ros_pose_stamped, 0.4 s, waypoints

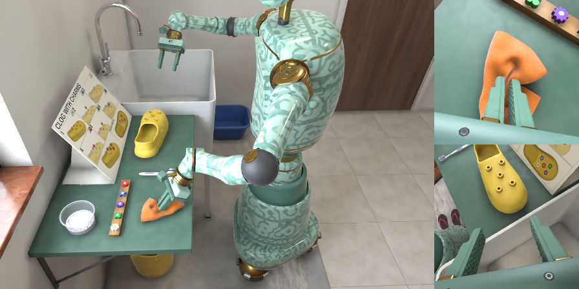R 507 -248 213, 22 63 -74, 95 -32 0, 60. L 477 381 28, 55 19 -81, 34 -94 1, 7. Base. Camera 303 1149 939, -1 -77 -64, -100 1 0
right_pose: {position: {x: 0.5072, y: -0.2480, z: 0.2132}, orientation: {x: -0.758, y: -0.545, z: -0.293, w: 0.208}}
right_gripper: {position: 0.0597}
left_pose: {position: {x: 0.4774, y: 0.3814, z: 0.0283}, orientation: {x: -0.938, y: -0.164, z: -0.302, w: 0.049}}
left_gripper: {position: 0.0072}
base: {forward: 0.0000, left: 0.0000, turn_left: 0.000}

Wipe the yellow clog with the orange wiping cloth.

right_pose: {position: {x: 0.5071, y: -0.2479, z: 0.2132}, orientation: {x: -0.758, y: -0.545, z: -0.293, w: 0.208}}
left_pose: {position: {x: 0.4772, y: 0.3816, z: 0.0267}, orientation: {x: -0.938, y: -0.165, z: -0.302, w: 0.049}}
left_gripper: {position: 0.0446}
